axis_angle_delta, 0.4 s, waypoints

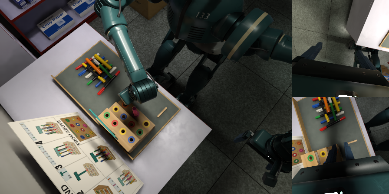R 446 10 129, -6 -49 -87, -99 12 0, 24. L 337 474 188, 0 0 -100, 0 -100 0, 110. Base. Camera 598 267 824, -24 -25 -94, -70 72 -2

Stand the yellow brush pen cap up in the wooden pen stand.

right position: 0.9 -3.4 -0.5; rotation: 0.29 -0.16 -0.95 45.1
left position: 0.0 0.0 0.0
base: 0.0 0.0 0.0
